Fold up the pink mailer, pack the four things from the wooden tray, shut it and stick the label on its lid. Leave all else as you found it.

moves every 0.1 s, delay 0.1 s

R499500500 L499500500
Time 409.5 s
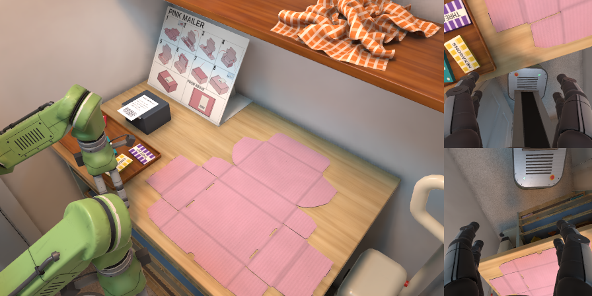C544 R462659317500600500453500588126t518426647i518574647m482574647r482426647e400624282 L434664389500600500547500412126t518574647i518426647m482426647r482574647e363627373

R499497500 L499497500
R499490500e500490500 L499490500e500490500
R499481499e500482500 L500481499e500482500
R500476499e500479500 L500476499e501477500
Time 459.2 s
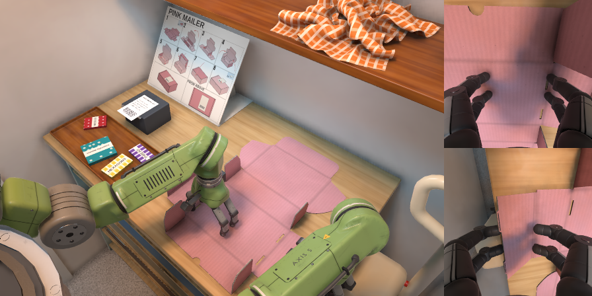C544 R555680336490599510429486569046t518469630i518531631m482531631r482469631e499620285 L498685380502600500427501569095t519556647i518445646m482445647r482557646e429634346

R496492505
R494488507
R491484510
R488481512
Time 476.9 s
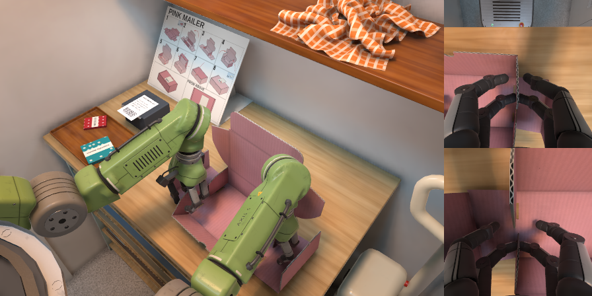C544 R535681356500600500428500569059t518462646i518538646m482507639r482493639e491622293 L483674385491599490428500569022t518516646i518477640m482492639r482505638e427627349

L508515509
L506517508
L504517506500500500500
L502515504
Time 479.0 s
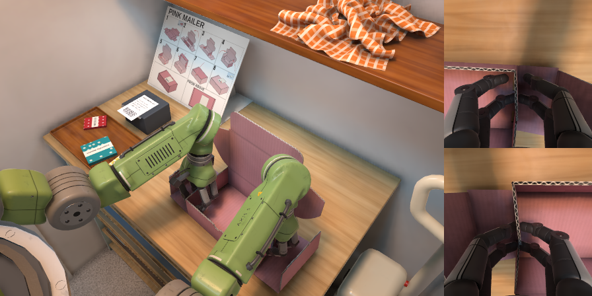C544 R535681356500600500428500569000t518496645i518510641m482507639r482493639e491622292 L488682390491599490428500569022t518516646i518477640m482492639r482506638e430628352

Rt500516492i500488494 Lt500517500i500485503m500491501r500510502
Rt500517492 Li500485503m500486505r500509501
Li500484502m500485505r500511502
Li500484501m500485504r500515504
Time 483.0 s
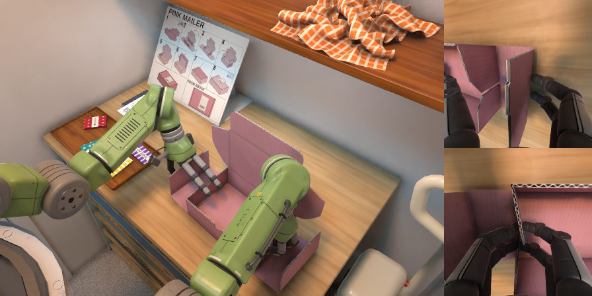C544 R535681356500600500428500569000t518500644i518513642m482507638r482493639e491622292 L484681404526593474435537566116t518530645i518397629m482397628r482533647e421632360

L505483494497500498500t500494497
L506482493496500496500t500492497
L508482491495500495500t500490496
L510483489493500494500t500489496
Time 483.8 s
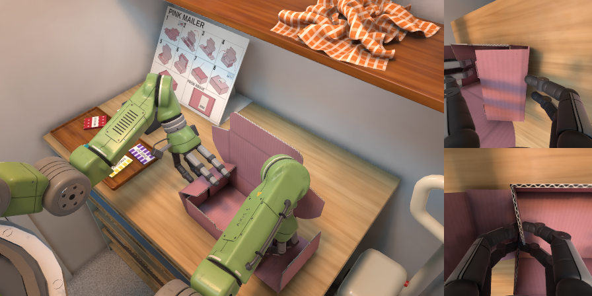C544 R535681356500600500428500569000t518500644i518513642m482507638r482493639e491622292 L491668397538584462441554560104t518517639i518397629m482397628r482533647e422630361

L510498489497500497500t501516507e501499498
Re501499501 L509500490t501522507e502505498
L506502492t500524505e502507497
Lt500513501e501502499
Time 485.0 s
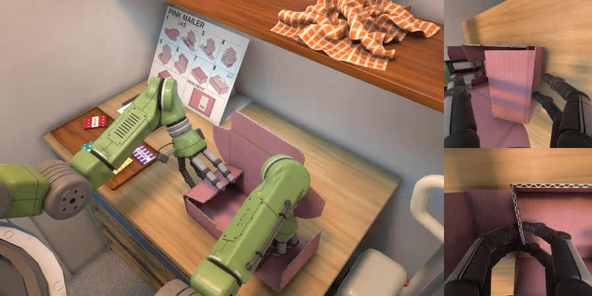C544 R535681356500600500428500569000t518500644i518513642m482507638r482493639e491622292 L495667393540582460442557558125t519551646i518409639m482413641r482536647e422631360

Lt500480500i500516509m500516508r500498500
Lt500485498i500516508m500517507r500494500
Lt500491497i500517507m500517506r500491499
Lt499491497i500517506m500517505r500490499
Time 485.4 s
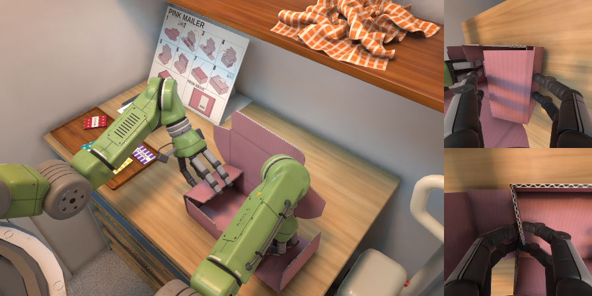C544 R535681356500600500428500569000t518500644i518513642m482507638r482493639e491622292 L495668393540582460442557558086t519531645i518429649m482434650r482532647e422631360

Lt499490496i500518505m500518504r500492499
Lt499489496i500518504m500518503r500494500
Lt500491497i500518503m500518502r500500501
Lt501497501i500518502m500518501r500506501
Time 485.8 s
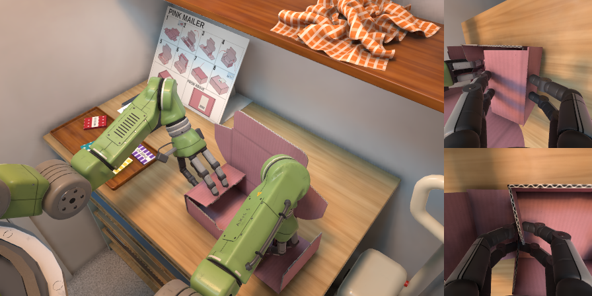C544 R535681356500600500427500569000t518500644i518513642m482506638r482492639e491622292 L495667393540582460442557558057t518523642i518450655m482452654r482527646e422631360

Lt502504504i500518501m500518500r500511501
Lt502509506i500518500m500518499r500508500
Lt502511505i500518499m500518498r500502500
Lt501513503i500515498m500517497r500498499
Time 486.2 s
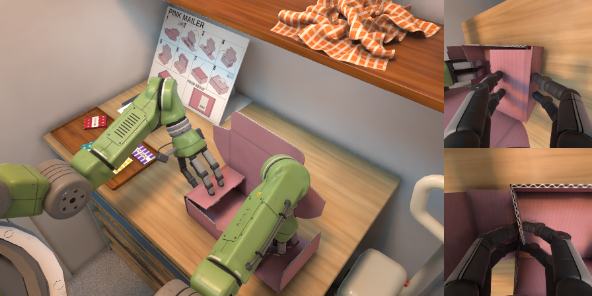C544 R535681356500600500428500569000t518500644i518513642m482507638r482493639e491622292 L495667393540582460442557558047t520533648i518470656m482473654r482536647e422631360

Lt499511501i500516498m500513497
L501501499502500502500t498500499i500514497m500509497r500498500
L502502498507500507500t498493498m500508497r500497500
L503502497512500512500t499492497m500508496r500495500
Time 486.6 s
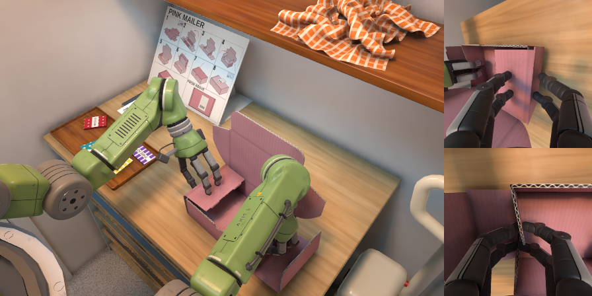C544 R535681356500600500428500569000t518500644i518513642m482507638r482493639e491622292 L496668393537585463440552561040t519538648i518482654m482485651r482535647e423631359

L504504496515500515500t500495498m500509496r500493500
L504508495518499516500m500509496r500492500
L504509495520499514500t500498500m500508496r500492499
L503510496522499512500t500498500m500507496
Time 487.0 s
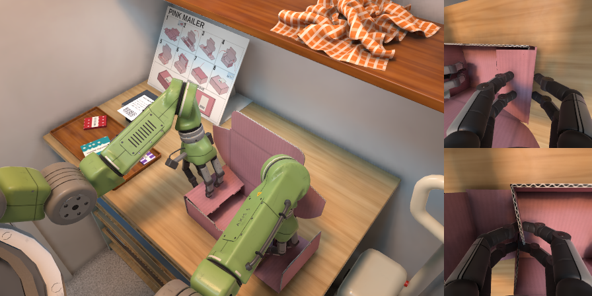C544 R535681356500600500428500569000t518500644i518513642m482507638r482493639e491622293 L496669392518597486431522569032t518534646i518485653m482492647r482532647e428629354

R499505499 L501512496523499508500
L500513497523499502500t500500501m500498501r500502500
L499513498520500496500m500495503r500504500
L498513498517500492500t500501500m500493504r500507500
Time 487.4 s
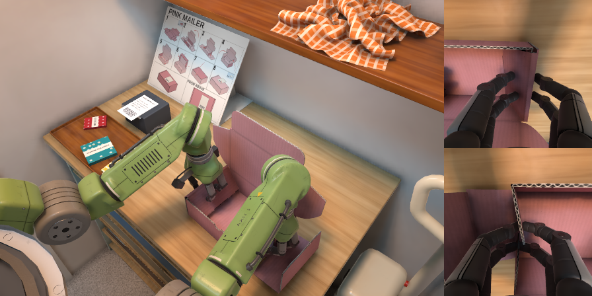C544 R535681356500600500428500569000t518500644i518513642m482507638r482493639e491622293 L497673391513598517430497571029t518533647i518487652m482493646r482532647e424634345

L497512499514501489500m500498501r500504500
L497511500513501488500m500501499r500500501
L497510500512501487500r500498500
L498509500511500486500
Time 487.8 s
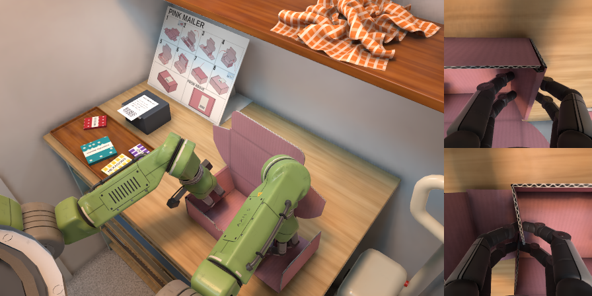C544 R535681356500600500428500569000t518500644i518513642m482507638r482493639e491622293 L497677391529589535430495571031t518533647i518486653m482491647r482535647e411640337

L498509500510500486500
L498507500509501488500r500499500
L498504500
hold
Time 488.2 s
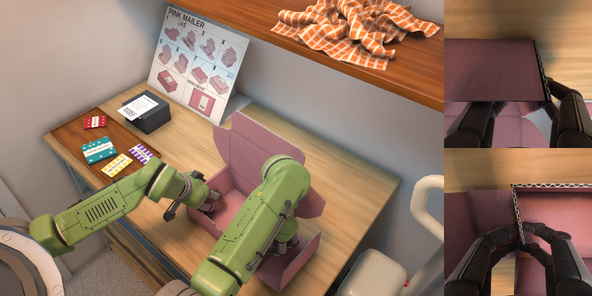C544 R535681356500600500428500569000t518500644i518513642m482507638r482493639e491622293 L497679391542579544430498571031t518533647i518486653m482492647r482533647e401642332

hold
hold
L498501502500500499500t500495500i500514494m500504500r500495500
L498501503
L497501504500500499500t500495500r500495500
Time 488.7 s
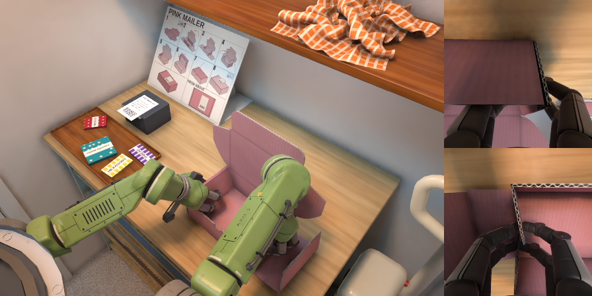C544 R535681356500600500428500569000t518500644i518513642m482507638r482493639e491622293 L496679391543579544430499571026t518531647i518488652m482493647r482531647e401642332

L498500504t500499500i500511495m500502499r500498500
L499500502503500503500t500489497i500526487m500516492r500484496
L499500500507500507500t500478492i500539474m500529481r500469488
L499500499508500508500t500473488i500545465m500534473r500461480
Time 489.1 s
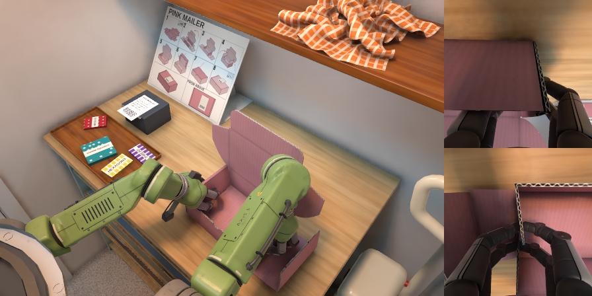C544 R535681356500600500428500569000t518500644i518513642m482507638r482493639e491622293 L496680393541579546430495571012t518525646i518496648m482500645r482526646e401642332

L500501499508500508500i500541468m500530477r500462481
L501501499506500505500t500478490i500533474m500526480
Li500534474m500525481r500463481
hold
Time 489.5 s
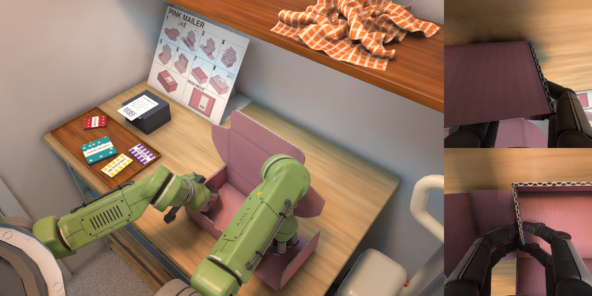C544 R535681356500600500427500569000t518500644i518513642m482507638r482493639e491622293 L496680393534578552430484569003t519521644i518502645m482505642r482524645e404642332

hold
Rt500486501i500507499m500509501r500491501
Rt500489499i500510501m500510502r500492499
Rt500490497i500515504m500515505r500493498 Lm500524482
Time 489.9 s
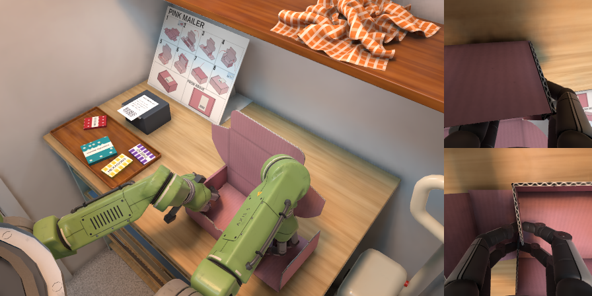C544 R535682356500600499428500569009t518491644i518517641m482512639r482488639e491623293 L496680393534578552430484569003t519521644i518502645m482505642r482523645e404642332

Rt500485501i500515504m500515505r500488503 Li500533475
Rt500479503i500516503m500515504r500485505
Rt500482504i500516502m500516503r500488504
Ri500516501m500516502r500493503
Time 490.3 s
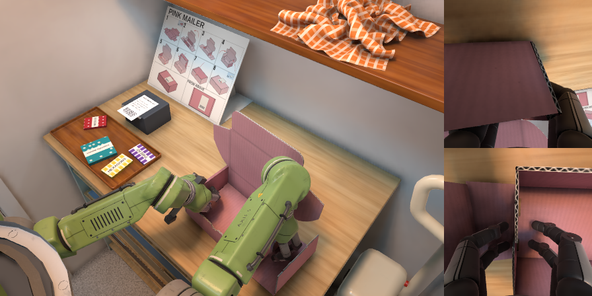C544 R535682356500600499428500569049t518471646i518536646m482530645r482474642e491622292 L496680393534578553430483569003t519521644i518502645m482505642r482523645e403642332

Ri500516500m500516501r500496503
Ri500517499m500516500 Li500532476m500524483
Rt500499500i500517498m500517499r500497503
Ri500517497m500517498
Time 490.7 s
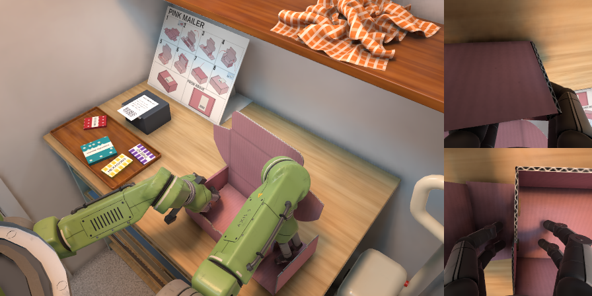C544 R535682356500600499428500569072t518468647i518556646m482550646r482469645e491622293 L496680393534578553430483569003t519521644i518502645m482505642r482523645e403642332

Ri500517496m500517497r500498501
Ri500516495m500516496
Ri500512496m500515496
R499499499i500509497m500512497 Li500532477m500523483r500463480
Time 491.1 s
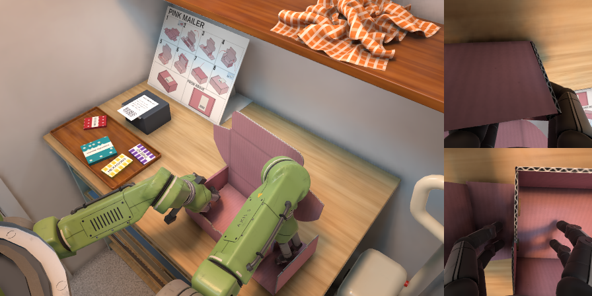C544 R535682356500600499428500569091t518468647i518575641m482569642r482467646e491622293 L496680393534578553430483569003t519521644i518502645m482505642r482523645e403642332

Ri500506499m500509498
R499499499i500505499m500507498 L499499500
Ri500505499m500506498
Ri500505498m500506498
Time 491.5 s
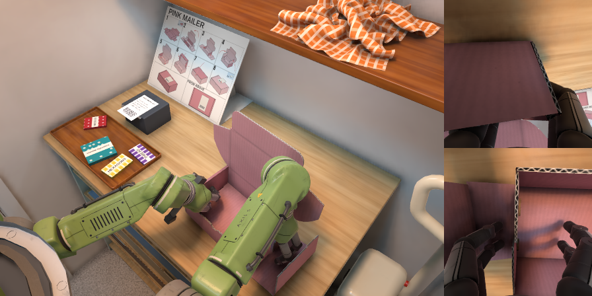C544 R535682355500600499428500569099t518468647i518583639m482580639r482467646e491622292 L496680393534578553430483570003t519521644i518502645m482504642r482523645e403642332

Ri500505498m500505499
R499488499i500505498m500504499 Li500531478m500523484
R499468499i500504499m500504499
R500454498501501500500i500504499m500505499
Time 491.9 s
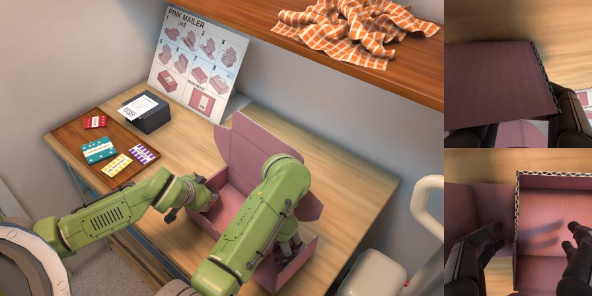C544 R535676355500600500428500569105t518467647i518589637m482586638r482467646e491621292 L496680393534578553430483570003t519521644i518502645m482504642r482523645e403642332

R501451495502501502500t500501499i500504498m500505498
R506457487505502506500i500505498m500505498 Lt500477489r500462479
R513467475511504512500i500505497m500506497
R521482467515504516500t500501500i500505497
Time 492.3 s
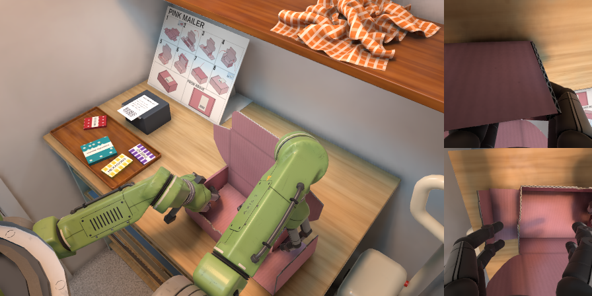C544 R537658350491599509431487571110t518468646i518595634m482593635r482467646e493615288 L496680393534578553430483570003t519521644i518502645m482504642r482523645e403642332

R528498464516502517500i500505497m500505497
R525516471513500513500m500505497 Li500530479
R514534483t500501500i500504498m500505497
R504543494i500504497m500505497
